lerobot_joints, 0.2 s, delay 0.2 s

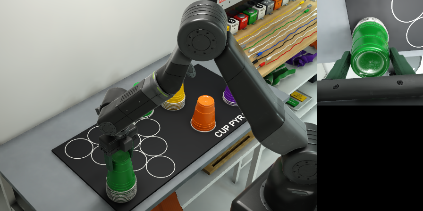R joints -36 48 88 0 44 36, 504 246 160, 0 0 -100, 0 -100 0, 70. Torso joints 533. Base. Camera -198 806 1143, 53 -55 -65, -70 -71 2
{"j1.pos": -36.3, "j2.pos": 48.2, "j3.pos": 87.5, "j4.pos": 0.0, "j5.pos": 44.4, "j6.pos": 36.2, "grip.pos": 64, "t1.pos": 532.9, "forward.pos": 0.0, "left.pos": 0.0, "turn_left.pos": 0.0}

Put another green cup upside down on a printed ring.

{"j1.pos": -36.3, "j2.pos": 41.5, "j3.pos": 85.8, "j4.pos": 0.0, "j5.pos": 52.8, "j6.pos": 36.3, "grip.pos": 61, "t1.pos": 533.0, "forward.pos": 0.0, "left.pos": 0.0, "turn_left.pos": 0.0}
